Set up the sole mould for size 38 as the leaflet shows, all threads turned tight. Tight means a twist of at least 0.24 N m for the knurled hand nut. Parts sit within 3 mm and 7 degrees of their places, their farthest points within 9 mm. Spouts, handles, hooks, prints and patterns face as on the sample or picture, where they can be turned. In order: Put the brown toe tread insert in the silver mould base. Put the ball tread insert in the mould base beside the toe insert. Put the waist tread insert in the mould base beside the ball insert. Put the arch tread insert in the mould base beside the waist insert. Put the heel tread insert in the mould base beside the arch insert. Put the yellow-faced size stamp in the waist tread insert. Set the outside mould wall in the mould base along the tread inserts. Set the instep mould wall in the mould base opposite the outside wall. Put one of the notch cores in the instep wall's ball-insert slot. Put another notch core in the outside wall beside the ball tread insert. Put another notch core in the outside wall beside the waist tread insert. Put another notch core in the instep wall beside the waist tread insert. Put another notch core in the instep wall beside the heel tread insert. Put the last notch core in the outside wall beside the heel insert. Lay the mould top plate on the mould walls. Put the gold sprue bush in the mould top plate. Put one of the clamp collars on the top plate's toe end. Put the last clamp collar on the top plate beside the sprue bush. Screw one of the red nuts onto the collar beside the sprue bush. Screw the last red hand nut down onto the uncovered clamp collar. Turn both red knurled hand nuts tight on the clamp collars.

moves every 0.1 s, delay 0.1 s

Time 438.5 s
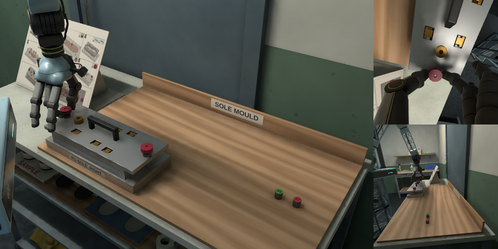C534 R405655500500600500458500409026t500473676i530595676m500522678r470595676e421486445

Rt500501500m500499500
Rt500499500m500501500
hold
Rt500500499m500500499
R500500500t500500499m500500499
Rt500496500i500502499m500504500r500502499
Rt500495500i500515492m500506500r500515492
Rt500496500i500517491r500517491
Rt500499500i500516490r500516490
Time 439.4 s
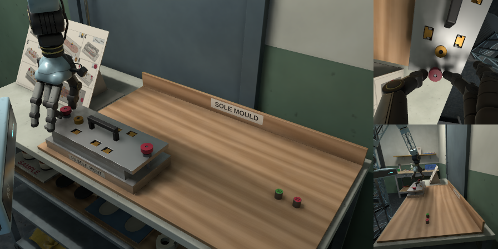C534 R405655500500600500457500410037t500468676i530599674m500528678r470599674e421485445

Rt500501500i500515489r500515489
R500501500i500513491m500499500r500512490
Rm500499500r500509493
R500501499i500505496
R500501499r500502498
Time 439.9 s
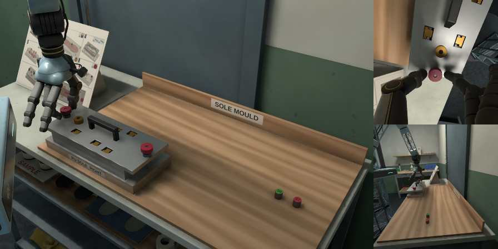C534 R405655500500600500457500410040t500467676i530622659m500530678r470622659e421486445

hold
R500501500
hold
hold
hold
